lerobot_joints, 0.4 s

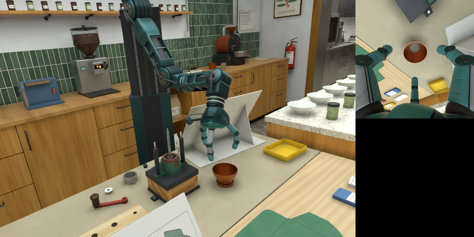R joints -36 28 70 -33 -85 -112, 495 244 956, -6 5 -100, -84 53 7, 108, tips 0 -62 153, 53 31 152, -54 31 153. Torso joints 835. Base. Camera 1244 65 1334, -95 6 -32, 9 99 -8
{"j1.pos": -36.2, "j2.pos": 28.4, "j3.pos": 70.2, "j4.pos": -32.9, "j5.pos": -84.5, "j6.pos": -112.2, "grip.pos": 73, "thumb_x.pos": 0.0, "thumb_y.pos": -62.4, "thumb_z.pos": 152.5, "index_x.pos": 53.4, "index_y.pos": 30.8, "index_z.pos": 152.3, "middle_x.pos": -53.9, "middle_y.pos": 31.1, "middle_z.pos": 152.7, "t1.pos": 835.2, "forward.pos": 0.0, "left.pos": 0.0, "turn_left.pos": 0.0}

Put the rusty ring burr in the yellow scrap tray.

{"j1.pos": -24.5, "j2.pos": 28.7, "j3.pos": 85.1, "j4.pos": -26.9, "j5.pos": -100.9, "j6.pos": -120.5, "grip.pos": 73, "thumb_x.pos": 0.0, "thumb_y.pos": -62.8, "thumb_z.pos": 152.5, "index_x.pos": 53.6, "index_y.pos": 31.1, "index_z.pos": 152.3, "middle_x.pos": -54.3, "middle_y.pos": 31.3, "middle_z.pos": 152.6, "t1.pos": 835.2, "forward.pos": 0.1, "left.pos": 0.0, "turn_left.pos": 0.0}
